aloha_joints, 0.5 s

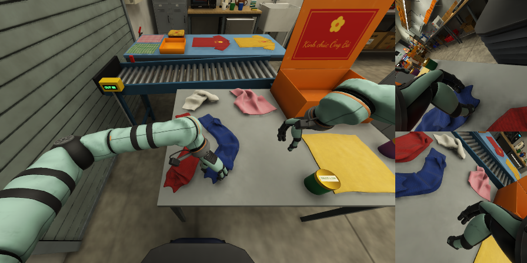R joints 130 93 -122 124 -112 66 -142, 466 -295 110, -31 0 -95, 95 0 -31, 40, tips 13 13 104, 18 66 105, 3 65 105. L joints 77 35 -64 106 112 -76 -14, 396 -50 20, 0 0 -100, 41 91 0, 38, tips 13 -14 104, 17 -65 105, 3 -64 105. Torso joints 150. Base. Head 0 36. Camera 212 -1 475, 64 0 -77, 0 -100 0
[1.352, 0.604, -1.120, 1.842, 1.960, -1.320, -0.243, 0.47, 0.013, -0.014, 0.104, 0.017, -0.065, 0.105, 0.003, -0.064, 0.105, 2.275, 1.617, -2.130, 2.166, -1.958, 1.158, -2.477, 0.49, 0.013, 0.013, 0.104, 0.018, 0.066, 0.105, 0.003, 0.065, 0.105, 0.150, 0.000, 0.000, 0.000, 0.001, 0.621]

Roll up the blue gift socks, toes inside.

[1.333, 0.597, -1.127, 1.831, 1.939, -1.310, -0.259, 0.47, 0.013, -0.014, 0.104, 0.017, -0.065, 0.105, 0.004, -0.065, 0.106, 2.275, 1.615, -2.130, 2.164, -1.956, 1.158, -2.478, 0.50, 0.013, 0.013, 0.104, 0.017, 0.066, 0.105, 0.003, 0.066, 0.105, 0.150, 0.000, 0.000, 0.000, 0.001, 0.621]
